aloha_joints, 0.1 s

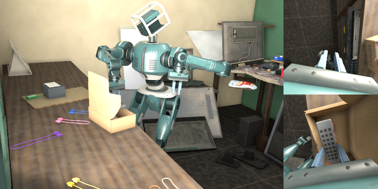R joints 100 -5 -102 47 106 -88 -16, 557 38 931, 0 0 -100, 92 -39 0, 39. L joints 84 81 -65 129 -84 100 -97, 349 327 977, 13 -1 -99, 57 -82 8, 22. Torso joints 323. Base. Camera 1936 939 1516, -84 -44 -31, -48 88 3
[1.466, 1.414, -1.134, 2.244, -1.470, 1.746, -1.699, 0.20, 1.741, -0.091, -1.777, 0.819, 1.844, -1.532, -0.287, 0.36, 0.323, 0.000, 0.000, 0.000]

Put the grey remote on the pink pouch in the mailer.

[1.466, 1.412, -1.134, 2.242, -1.471, 1.747, -1.700, 0.20, 1.708, -0.086, -1.785, 0.831, 1.822, -1.502, -0.279, 0.33, 0.323, 0.000, 0.000, 0.000]
